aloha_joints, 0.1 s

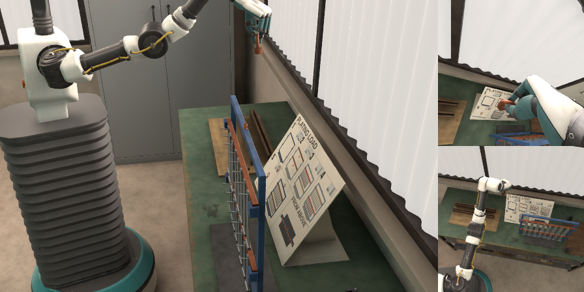R joints 104 20 37 -14 -101 9, 598 -494 1304, 0 0 -100, 80 -60 0, 0, tips 15 39 124, 17 51 125, 7 44 66, -10 42 59, -21 41 53. Torso joints 315. Base. Camera -4 -1662 1681, 32 81 -49, 92 -38 -3
[1.822, 0.353, 0.654, -0.237, -1.766, 0.157, 0.00, 0.015, 0.039, 0.124, 0.017, 0.051, 0.125, 0.007, 0.044, 0.066, -0.010, 0.042, 0.059, -0.021, 0.041, 0.053, 0.315, 0.000, 0.000, 0.000]

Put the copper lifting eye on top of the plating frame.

[1.824, 0.352, 0.651, -0.238, -1.764, 0.158, 0.00, 0.016, 0.046, 0.122, 0.018, 0.044, 0.123, 0.007, 0.044, 0.066, -0.010, 0.041, 0.060, -0.021, 0.041, 0.053, 0.315, -0.022, -0.036, 0.000]
